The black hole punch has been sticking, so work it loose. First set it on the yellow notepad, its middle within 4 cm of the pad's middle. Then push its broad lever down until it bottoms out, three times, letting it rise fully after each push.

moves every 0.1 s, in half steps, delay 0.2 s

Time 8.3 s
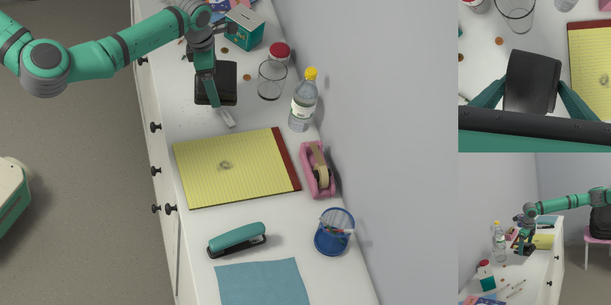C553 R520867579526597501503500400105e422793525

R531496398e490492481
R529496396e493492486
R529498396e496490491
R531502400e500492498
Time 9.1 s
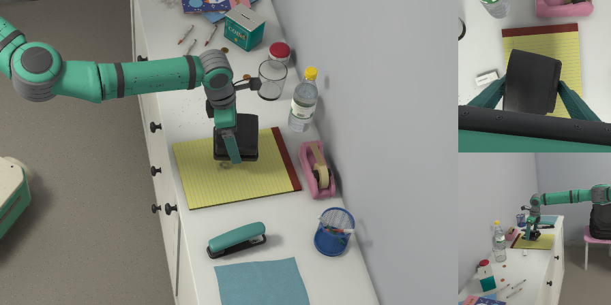C553 R533869535526597501503501400105e420790519

R503524495
hold
hold
hold
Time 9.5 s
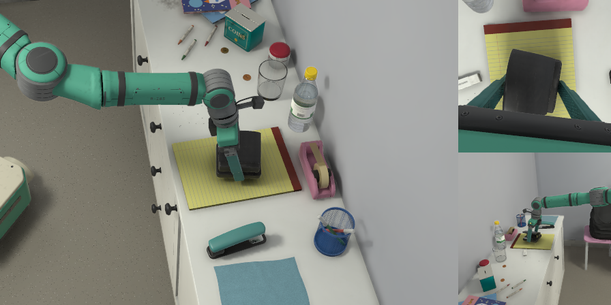C553 R535876530526597501502500400105e421793523

hold
hold
R500498502
hold
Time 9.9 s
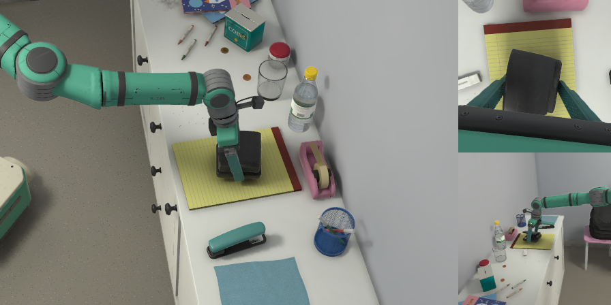C553 R535876530526597501502500400105e421793523

hold
hold
R500508500
R500516500
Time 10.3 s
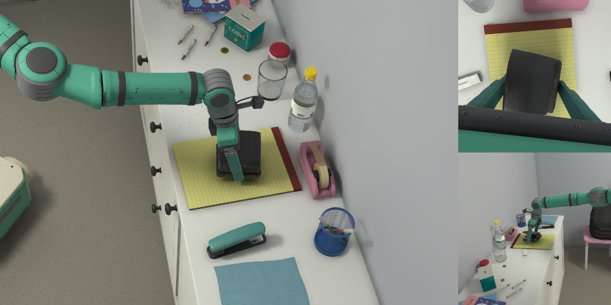C553 R535876530526597501502500400105e421793523

R500518500
R498514500
R500508500
hold
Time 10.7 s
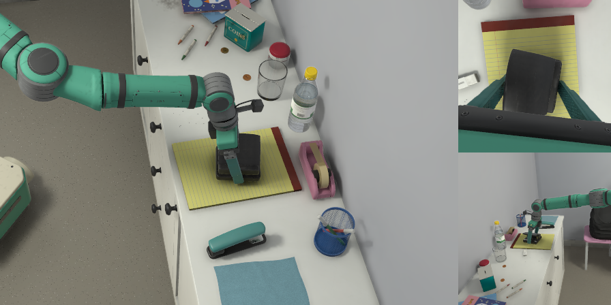C553 R535880530526597501502500400105e421795524

hold
hold
R500500500500500500523
R500496500
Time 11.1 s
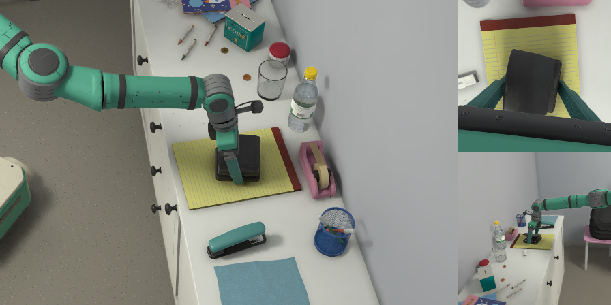C553 R535881530526597501502500400105e421796524

R500478500
R500456500
R500428500e497462479
R500410500e497452477
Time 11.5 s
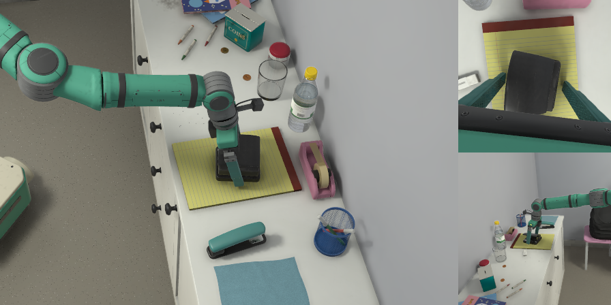C553 R535877531526597501502500400128e421795524

R501412504e500454484
R502432511500500500460
R505464524500500500460
R507492532500500502460
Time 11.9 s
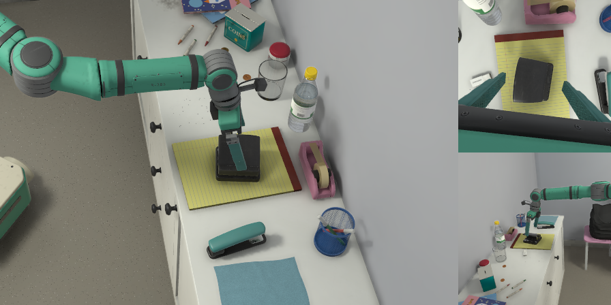C553 R535860531526596500502500400125e420786519

R509510535502500502460
R507514524502500500460
R503510513500500498460
R502502502500500500470
